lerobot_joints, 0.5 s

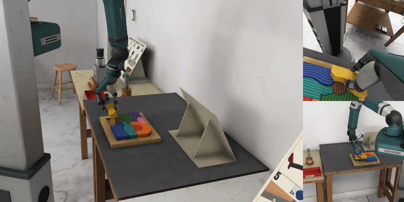R joints 29 68 103 34 -128, 334 -193 83, -23 -42 -88, -31 89 -34, 14, tips 15 26 124, 15 65 126, 7 45 63. Torso joints 909. Base. Camera -734 -574 557, 92 18 -36, 20 -98 4
{"j1.pos": 28.9, "j2.pos": 68.1, "j3.pos": 102.5, "j4.pos": 34.2, "j5.pos": -128.0, "grip.pos": 14, "thumb_x.pos": 15.4, "thumb_y.pos": 26.3, "thumb_z.pos": 124.3, "index_x.pos": 14.9, "index_y.pos": 65.1, "index_z.pos": 125.7, "middle_x.pos": 6.6, "middle_y.pos": 45.3, "middle_z.pos": 62.6, "t1.pos": 908.5, "forward.pos": 0.0, "left.pos": 0.0, "turn_left.pos": 0.0}

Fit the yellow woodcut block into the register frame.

{"j1.pos": 28.8, "j2.pos": 70.4, "j3.pos": 101.2, "j4.pos": 34.8, "j5.pos": -130.6, "grip.pos": 0, "thumb_x.pos": 15.7, "thumb_y.pos": 32.3, "thumb_z.pos": 123.3, "index_x.pos": 16.1, "index_y.pos": 58.7, "index_z.pos": 124.4, "middle_x.pos": 6.6, "middle_y.pos": 44.3, "middle_z.pos": 64.6, "t1.pos": 908.6, "forward.pos": 0.2, "left.pos": 0.0, "turn_left.pos": 0.0}
